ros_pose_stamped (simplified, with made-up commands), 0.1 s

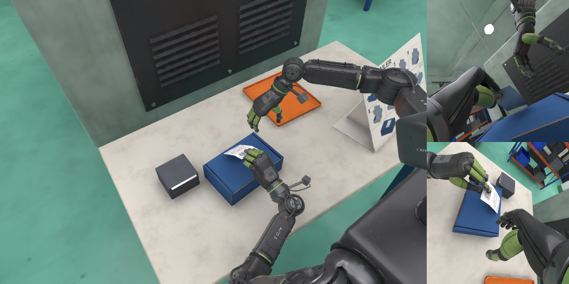R 564 -136 162, -4 -13 -99, 31 94 -13, 70, tips 15 4 124, 21 89 125, 4 90 126, -12 90 121, -27 90 109. L 513 -1 151, 95 4 -30, -30 -1 -95, 0, tips 15 -41 124, 16 -53 125, 6 -44 66, -10 -41 59, -21 -40 54. Base. Camera 36 421 989, 54 -33 -77, -58 -81 -6
right_pose: {position: {x: 0.5639, y: -0.1359, z: 0.1623}, orientation: {x: -0.157, y: -0.985, z: 0.065, w: 0.009}}
right_gripper: {position: 0.0705}
right_thumb: {thumb_x: 0.0150, thumb_y: 0.0038, thumb_z: 0.1243}
right_index: {index_x: 0.0209, index_y: 0.0892, index_z: 0.1253}
right_middle: {middle_x: 0.0039, middle_y: 0.0895, middle_z: 0.1256}
right_ring: {ring_x: -0.0123, ring_y: 0.0900, ring_z: 0.1212}
right_little: {little_x: -0.0273, little_y: 0.0903, little_z: 0.1088}
left_pose: {position: {x: 0.5128, y: -0.0012, z: 0.1510}, orientation: {x: -0.581, y: 0.560, z: -0.409, w: 0.425}}
left_gripper: {position: 0.0000}
left_thumb: {thumb_x: 0.0151, thumb_y: -0.0411, thumb_z: 0.1237}
left_index: {index_x: 0.0165, index_y: -0.0527, index_z: 0.1251}
left_middle: {middle_x: 0.0062, middle_y: -0.0444, middle_z: 0.0665}
left_ring: {ring_x: -0.0103, ring_y: -0.0410, ring_z: 0.0593}
left_little: {little_x: -0.0214, little_y: -0.0404, little_z: 0.0539}
base: {forward: 0.0000, left: 0.0000, turn_left: 0.000}

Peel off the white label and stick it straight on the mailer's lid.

right_pose: {position: {x: 0.5635, y: -0.1340, z: 0.1600}, orientation: {x: -0.157, y: -0.985, z: 0.066, w: 0.008}}
right_gripper: {position: 0.0708}
right_thumb: {thumb_x: 0.0151, thumb_y: 0.0039, thumb_z: 0.1243}
right_index: {index_x: 0.0215, index_y: 0.0895, index_z: 0.1253}
right_middle: {middle_x: 0.0039, middle_y: 0.0893, middle_z: 0.1255}
right_ring: {ring_x: -0.0123, ring_y: 0.0905, ring_z: 0.1220}
right_little: {little_x: -0.0274, little_y: 0.0915, little_z: 0.1088}
left_pose: {position: {x: 0.5117, y: -0.0026, z: 0.1459}, orientation: {x: -0.583, y: 0.558, z: -0.407, w: 0.427}}
left_gripper: {position: 0.0002}
left_thumb: {thumb_x: 0.0160, thumb_y: -0.0458, thumb_z: 0.1221}
left_index: {index_x: 0.0172, index_y: -0.0481, index_z: 0.1235}
left_ring: {ring_x: -0.0105, ring_y: -0.0413, ring_z: 0.0589}
left_little: {little_x: -0.0208, little_y: -0.0403, little_z: 0.0539}
base: {forward: 0.0000, left: 0.0001, turn_left: 0.000}
